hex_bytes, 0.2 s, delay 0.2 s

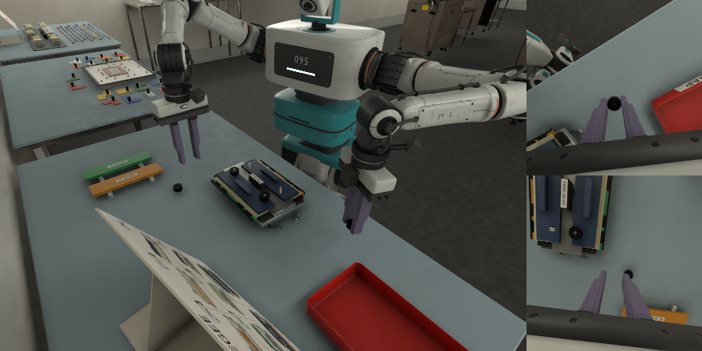R -202 445 703, 1 100 0, -80 1 -60, 32. L 200 492 495, -1 100 0, 27 0 -96, 26. Base. Camera 1404, 0 59 81, 100 0 0

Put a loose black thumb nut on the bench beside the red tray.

800800800800800800C0983784A8EF8087FF7F3E06800800800
